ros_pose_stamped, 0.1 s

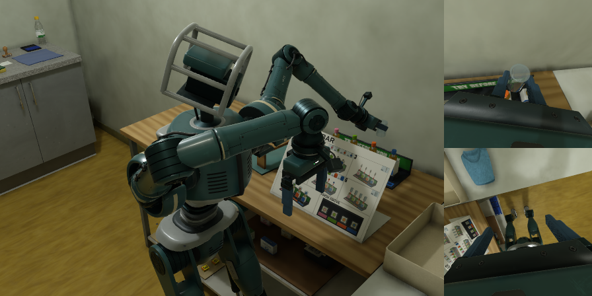R 414 -50 446, 0 0 -100, 0 -100 0, 110. L 157 791 220, 28 80 -53, 94 -33 -1, 36. Base. Camera 913 -748 1073, -64 58 -50, 69 72 -4
right_pose: {position: {x: 0.4136, y: -0.0497, z: 0.4457}, orientation: {x: -1.000, y: 0.000, z: 0.001, w: 0.000}}
right_gripper: {position: 0.1100}
left_pose: {position: {x: 0.1571, y: 0.7913, z: 0.2197}, orientation: {x: -0.714, y: -0.505, z: -0.394, w: 0.283}}
left_gripper: {position: 0.0360}
base: {forward: 0.0000, left: 0.0000, turn_left: 0.000}

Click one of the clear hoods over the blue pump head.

right_pose: {position: {x: 0.4135, y: -0.0495, z: 0.4456}, orientation: {x: -1.000, y: 0.000, z: 0.000, w: 0.000}}
left_pose: {position: {x: 0.1776, y: 0.7918, z: 0.2206}, orientation: {x: -0.764, y: -0.424, z: -0.422, w: 0.239}}
left_gripper: {position: 0.0263}
